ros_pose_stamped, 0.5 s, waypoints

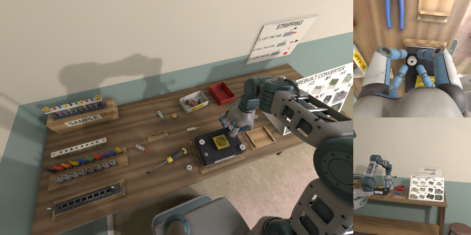R 315 432 109, 0 0 -100, -67 -74 0, 41, tips 0 -30 157, 30 0 157, 0 30 157, -30 0 157. Base. Head 70 58. Camera -36 228 696, 18 50 -85, 94 -34 0
pose: {position: {x: 0.3148, y: 0.4319, z: 0.1090}, orientation: {x: 0.933, y: -0.360, z: 0.000, w: 0.002}}
gripper: {position: 0.0414}
thumb: {thumb_x: 0.0000, thumb_y: -0.0300, thumb_z: 0.1572}
index: {index_x: 0.0298, index_y: 0.0000, index_z: 0.1574}
middle: {middle_x: 0.0000, middle_y: 0.0304, middle_z: 0.1573}
ring: {ring_x: -0.0299, ring_y: 0.0000, ring_z: 0.1571}
base: {forward: 0.0000, left: 0.0000, turn_left: 0.000}
head: {pan: 1.220, tilt: 1.012}

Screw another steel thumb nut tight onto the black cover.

pose: {position: {x: 0.3148, y: 0.4319, z: 0.1070}, orientation: {x: 0.939, y: -0.344, z: 0.000, w: 0.002}}
gripper: {position: 0.0266}
thumb: {thumb_x: 0.0000, thumb_y: -0.0227, thumb_z: 0.1572}
index: {index_x: 0.0212, index_y: 0.0000, index_z: 0.1575}
middle: {middle_x: 0.0000, middle_y: 0.0217, middle_z: 0.1573}
ring: {ring_x: -0.0230, ring_y: 0.0000, ring_z: 0.1571}
base: {forward: -0.0001, left: 0.0000, turn_left: 0.000}
head: {pan: 1.219, tilt: 1.012}
